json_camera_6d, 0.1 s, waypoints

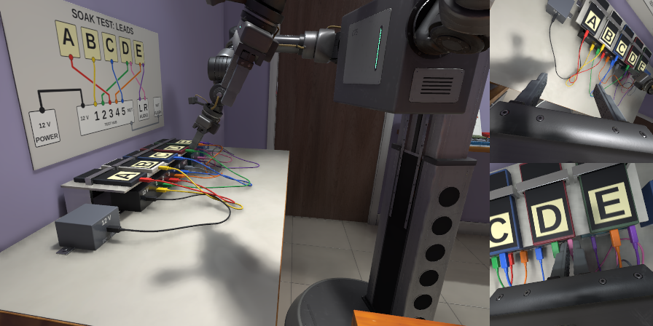R -181 -62 979, -51 80 33, 17 -28 95, 8. L -31 -137 518, -43 76 49, -7 -57 82, 79. Base. Camera 321, 2 -96 -29
{"right": {"position": [-0.181, -0.062, 0.979], "rotation": [-0.844, -0.536, -0.008, 0.168, -0.280, 0.945], "gripper": 0.008}, "left": {"position": [-0.031, -0.137, 0.518], "rotation": [-0.901, -0.316, -0.298, -0.074, -0.566, 0.821], "gripper": 0.079}, "base": [0.000, 0.000, 0.000]}

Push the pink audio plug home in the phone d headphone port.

{"right": {"position": [-0.184, -0.063, 0.979], "rotation": [-0.844, -0.536, -0.008, 0.169, -0.280, 0.945], "gripper": 0.000}, "left": {"position": [-0.031, -0.138, 0.518], "rotation": [-0.900, -0.321, -0.295, -0.069, -0.564, 0.823], "gripper": 0.079}, "base": [0.000, 0.000, 0.001]}
